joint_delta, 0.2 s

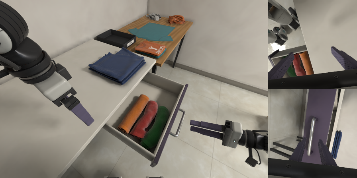R joints 59 84 -116 96 15 45 -56, 363 -296 757, 43 82 -38, 21 32 92, 41. L joints 97 56 -79 132 -78 97 40, 335 193 966, 6 -4 -100, 60 80 0, 128. Torso joints 315. Base. Head 0 49. Camera 148 0 1281, 66 0 -75, 0 -100 0

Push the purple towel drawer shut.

R485485499481523515474500 L500506502499503503493500 B500500500
